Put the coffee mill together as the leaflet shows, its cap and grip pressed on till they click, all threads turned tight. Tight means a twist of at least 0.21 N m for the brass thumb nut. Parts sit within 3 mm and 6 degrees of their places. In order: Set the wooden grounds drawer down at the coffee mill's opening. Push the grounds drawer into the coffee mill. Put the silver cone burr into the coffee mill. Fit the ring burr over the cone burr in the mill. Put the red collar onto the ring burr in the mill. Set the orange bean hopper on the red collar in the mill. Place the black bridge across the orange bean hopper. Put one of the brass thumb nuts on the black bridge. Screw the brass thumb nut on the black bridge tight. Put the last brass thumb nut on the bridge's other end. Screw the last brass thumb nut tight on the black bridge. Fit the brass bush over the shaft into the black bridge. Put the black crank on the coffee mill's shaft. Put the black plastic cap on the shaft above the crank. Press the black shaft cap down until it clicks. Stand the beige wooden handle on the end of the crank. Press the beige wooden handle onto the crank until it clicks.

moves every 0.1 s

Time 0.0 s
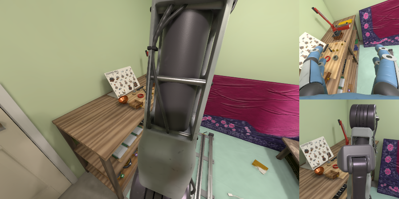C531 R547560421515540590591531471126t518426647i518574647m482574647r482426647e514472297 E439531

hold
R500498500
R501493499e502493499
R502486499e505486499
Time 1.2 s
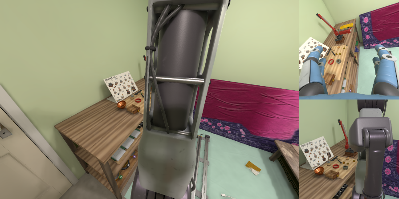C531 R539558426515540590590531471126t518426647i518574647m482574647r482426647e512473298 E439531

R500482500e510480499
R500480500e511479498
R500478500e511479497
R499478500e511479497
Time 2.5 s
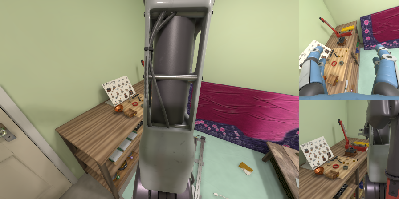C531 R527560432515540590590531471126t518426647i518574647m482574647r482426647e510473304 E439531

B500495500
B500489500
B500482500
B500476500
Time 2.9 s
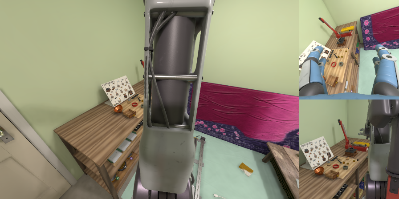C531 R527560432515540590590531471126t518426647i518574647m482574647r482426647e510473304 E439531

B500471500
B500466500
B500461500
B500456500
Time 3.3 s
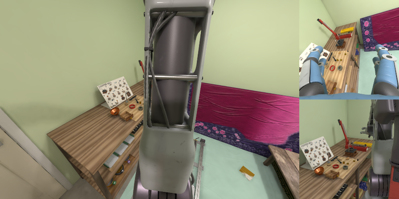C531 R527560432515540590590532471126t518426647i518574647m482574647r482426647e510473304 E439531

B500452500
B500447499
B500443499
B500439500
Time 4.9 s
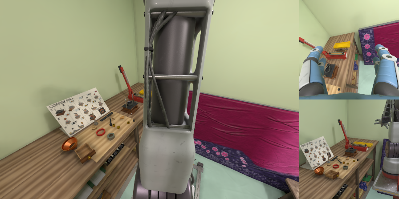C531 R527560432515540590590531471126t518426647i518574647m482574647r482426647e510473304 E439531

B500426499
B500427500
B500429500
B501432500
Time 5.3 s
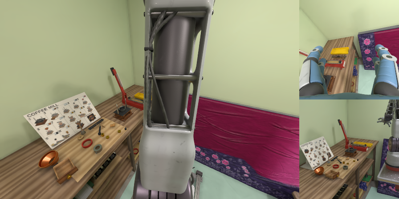C531 R527560432515540590590532471126t518426647i518574647m482574647r482426647e510473304 E439531

B501436500
B500439500
B500443500
B500447500
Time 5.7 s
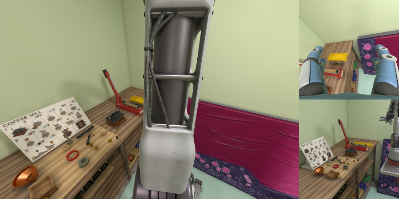C531 R527560432515540590590532471126t518426647i518574647m482574647r482426647e510473304 E439531

B500451500
B500456499
B500461499
B501467500
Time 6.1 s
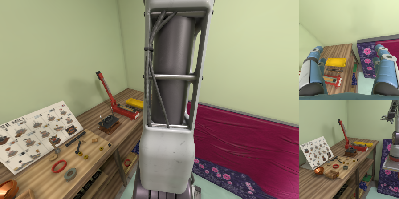C531 R527560432515540590590532471126t518426647i518574647m482574647r482426647e510473304 E439531

B501472500
B500477500
B499482500
B500488500
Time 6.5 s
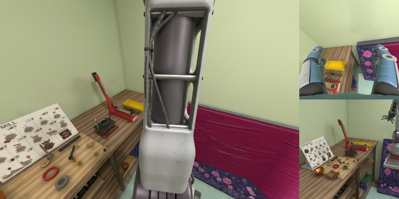C531 R527560432515540590590531471126t518426647i518574647m482574647r482426647e510473304 E439531

hold
hold
hold
hold
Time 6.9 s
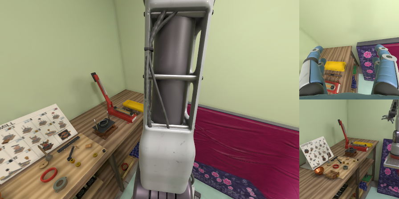C531 R527560432515540590590532471126t518426647i518574647m482574647r482426647e510473304 E439531

hold
hold
E511505
E535515
E569529
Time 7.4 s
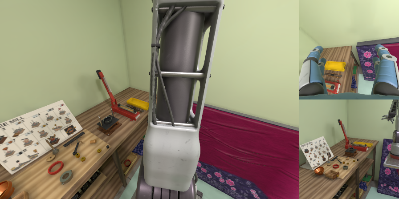C532 R541559430521540589588532465126t518426647i518574647m482574647r482426647e516473303 E443532

E603543
E628554
E640560
E637559
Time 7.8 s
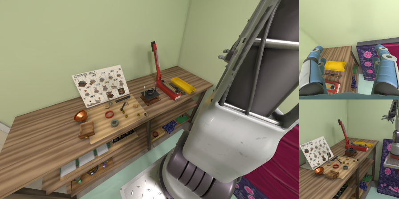C543 R623555395557540572565532431126t518426647i518574647m482574647r482426647e546469291 E468543

E620551
E590538
hold
hold
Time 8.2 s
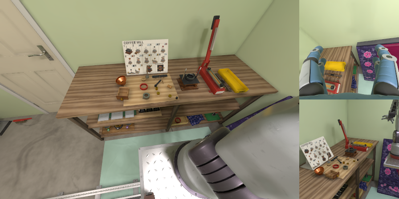C554 R682552329582540540529532410126t518426647i518574647m482574647r482426647e568465268 E493554

hold
hold
hold
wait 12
R499501502
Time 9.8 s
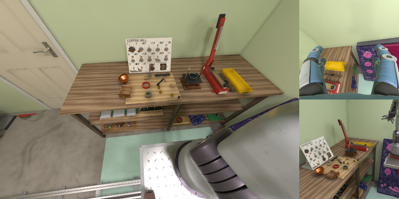C554 R684551326583540539528532409126t518426647i518574647m482574647r482426647e569465267 E494554

R497503505500499501500
R495507509499499502500
R492510513499498503500
R489514518499497504500
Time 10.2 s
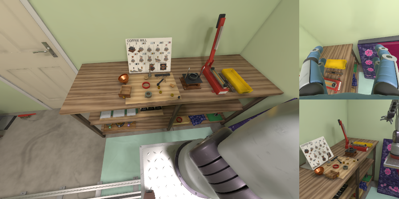C554 R681555330581543541529531410126t518426647i518574647m482574647r482426647e569465268 E494554

R486517522499496505500
R482520527498496506500
R478522529498495506500
R473525532498494507500
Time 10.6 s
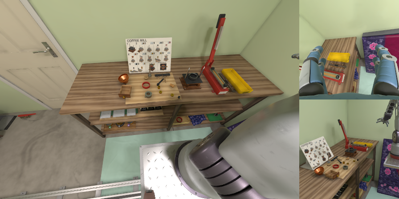C554 R673563341574550544532532411126t518426647i518574647m482574647r482426647e571466273 E494554

R469528535497494509500
R463530538496493509500
R458532540496492510500
R453534540496491510500
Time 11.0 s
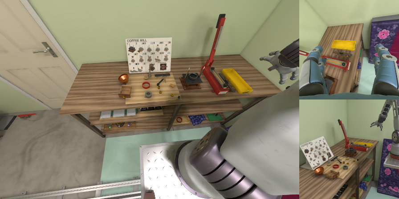C554 R660575355564560547536531412126t518426647i518574647m482574647r482426647e573468280 E494554

R447535540495491510500
R442536539495490510500
R437535539494489510500
R434533538494489510500
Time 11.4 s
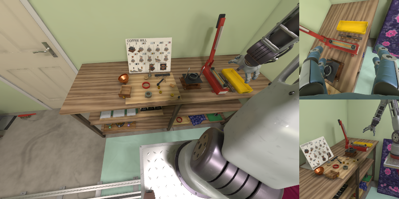C554 R632592374546573550544530415126t518426647i518574647m482574647r482426647e571472292 E494554

R431530538495488509500
R430527537495488507500
R429523537496487504500
R427519536497486502500
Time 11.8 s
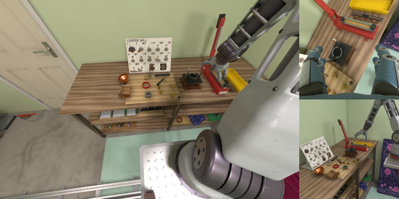C554 R603603389531580551556528422126t518426647i518574647m482574647r482426647e565476304 E494554

R427516534498486501500
R426513533499487500500
R425512530499487499500
R424512526499486498500
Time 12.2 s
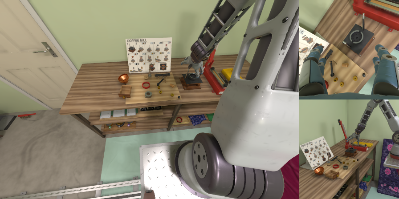C554 R572609402522581554570526433126t518426647i518574647m482574647r482426647e554480314 E494554

R422512522499486498500
R421513516499486498500
R421512510499487498500
R421513505499487498500
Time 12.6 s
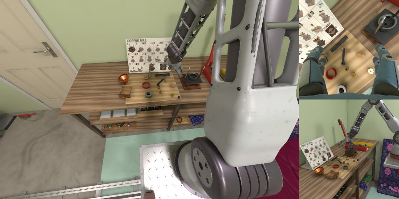C554 R539615408514581556582522447126t518426647i518574647m482574647r482426647e539485321 E494554

R422514500499487498500
R424515495498488497500
R427514491498488497500
R429513487498488497500
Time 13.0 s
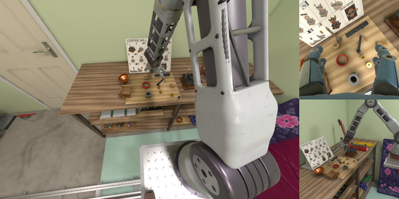C554 R507621406508582556591517462126t518426647i518574647m482574647r482426647e522489323 E494554

R434513484499489497500
R437512482499490497500
R442511481499490497500
R446508481499491497500
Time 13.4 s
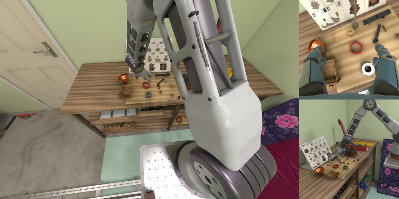C554 R481626398504583556596512475126t518426647i518574647m482574647r482426647e507494321 E494554

R452507481500491496500
R456505482501492496500
R461504483501493496500
R466503484501494496500
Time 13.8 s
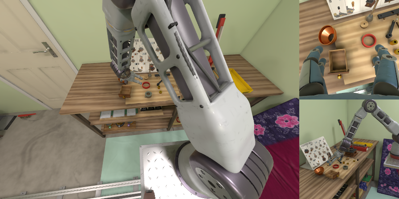C554 R465628392503582557599506485126t518426647i518574647m482574647r482426647e496497316 E494554

R470502485501494497500
R475501487501495497500
R479501489501496497500
R483501491501497498500
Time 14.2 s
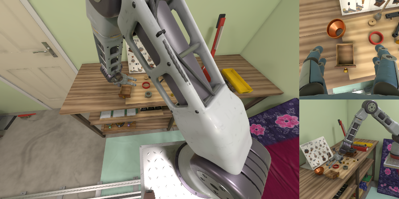C554 R455628386503581558600502492126t518426647i518574647m482574647r482426647e489499313 E494554

R488500493501498499500
R493500495500499499500
R496500497500499499500
hold
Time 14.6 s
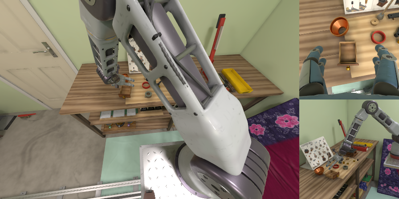C554 R451628384503581559600500494126t518426647i518574647m482574647r482426647e487499311 E494554

R500500500
hold
hold
R500509500t500503500i500497500m500497500r500503500
R500519500t500507500i500494500m500494500r500506500
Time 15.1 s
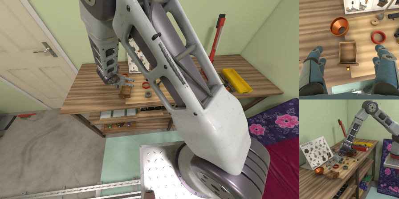C554 R451630384503581559600500495126t518427647i518573647m482573647r482427647e486500312 E494554

R500530500t500509500i500491500m500491500r500509500
R500534500t500510500i500490500m500490500r500510500
R500532500t500509500i500491500m500491500r500509500
R500525500500500501500t500508502i500484502m500484502r500516502
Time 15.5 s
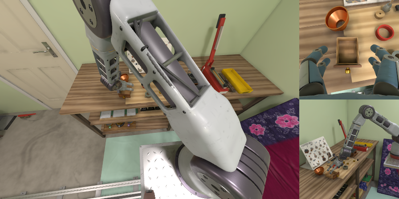C554 R451642384504581559600500494105t518440647i518561647m482561647r482439647e481509316 E494554

R500514500t500494500i500501500m500501500r500499500
Rt500495499i500501499m500501499r500499499
Rt500500498
Rt500508500i500491500m500491500r500509500
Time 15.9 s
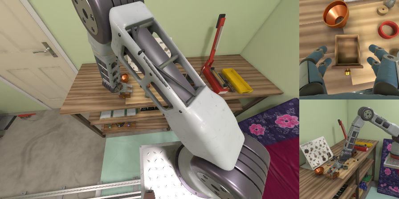C554 R451646384503581559600501494104t518438647i518558647m482558647r482442647e480511317 E494554

R500500500t500503500i500500499m500500499r500500499
R497501499t500501500i500502500m500502500r500498500
R494504499500501499500
R495512500
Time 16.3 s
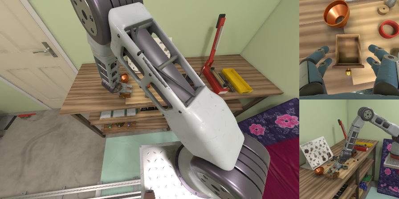C554 R450647384503581559600500494099t518442647i518557647m482557647r482443647e479512317 E494554

R498520500
R500523500
R500521499
R500513500
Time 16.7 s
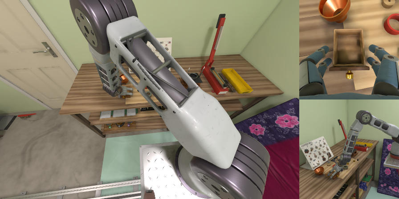C554 R449655384504581559600500493100t518442647i518558647m482558647r482442647e476519320 E494554

R500505500
hold
Rt500503500i500499500m500499500r500501500
Rt500506500i500496500m500496500r500504500
Rt500509500i500492500m500492500r500508500
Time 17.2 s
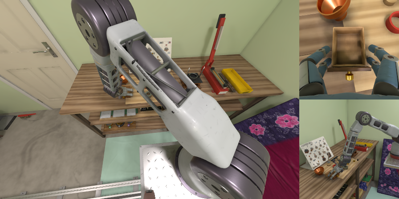C554 R449656384504581559600500494096t518445647i518557647m482557647r482443647e476520320 E494554

Rt500510500i500490500m500490500r500510500
Rt500501500i500494500m500494500r500506500
Rt500516500i500473498m500473498r500527498
Rt500533494i500450487m500450487r500550487
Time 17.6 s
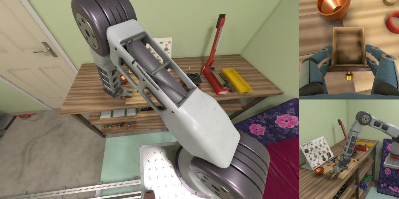C554 R449656384504581559600500494078t518453647i518546647m482546647r482453647e476520320 E494554

Rt500546486i500436473m500436473r500565473
Rt500544487i500440476m500440476r500562475
Rt500537491i500446482m500446482r500555482
Rt500529494i500455488m500455488r500545488
Rt500522497i500464493m500465493r500536493
Rt500514499i500475497m500475497r500525497
R500498500t500510500i500482499m500482499r500518499
R501487500t500509500i500484499m500484499r500517499
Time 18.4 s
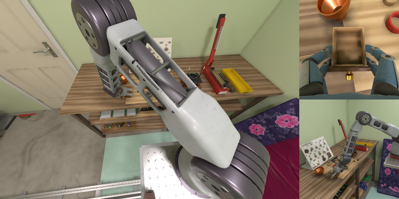C554 R449656384504581559600500494077t518453647i518546647m482546647r482453647e476520320 E494554

R505474500t500511500i500483499m500483499r500519499
R520463499500499500500t500516499i500476497m500476497r500526497
R537460498t500518498i500473496m500473496r500529496
R553465498499499500500t500519498i500472496m500472496r500530495
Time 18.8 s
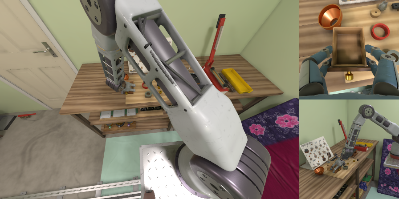C554 R459641383503581559600500495076t518453647i518546647m482546647r482453647e484507317 E494554

R560476498499498500500t500518498
R565488497t500516498i500474496m500474496r500528496
R566496496500498500500t500515499i500476497m500475497r500525497
R567500497t500514499i500477497m500477497r500524497
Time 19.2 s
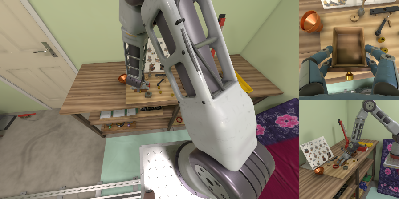C554 R486636382501581558600500498076t518453647i518546647m482546647r482454647e500496320 E494554

R567500497500498500500i500478498m500478498r500523498
R566500497500498499500t500513500i500479498m500479498r500522498
R566500497500498499500
R566500497500498500500t500513499
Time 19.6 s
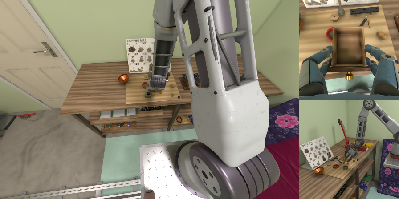C554 R514636381500581558600500501076t518453647i518546647m482546647r482453647e518493325 E494554

R567500497500498500500t500516499i500476497m500476497r500526497
R567500497500498500500t500517498i500473496m500473496r500528496
R566500497500498500500
R566499497500498500500i500474496m500474496
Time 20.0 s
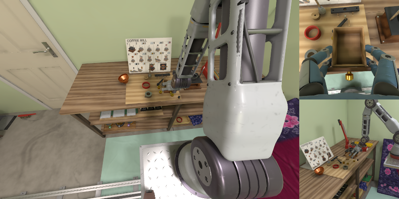C554 R542636379498581558600500504076t518453647i518546647m482546647r482454647e541492329 E494554

R566500497500498499500
R566500497500498499500t500515499i500476497m500476497r500526497
R566501498500498500500t500514499i500477497m500477497r500524497
R566507498500498500500
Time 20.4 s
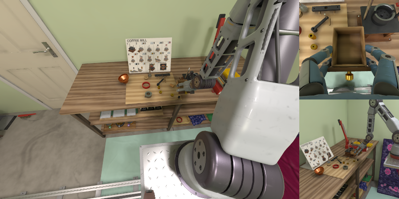C554 R569637378496581558600500507076t518453647i518546647m482546647r482453647e564492327 E494554

R564515498i500478497m500478497
R558526497500499500500
R551533497500499500500
R539533498500499500500
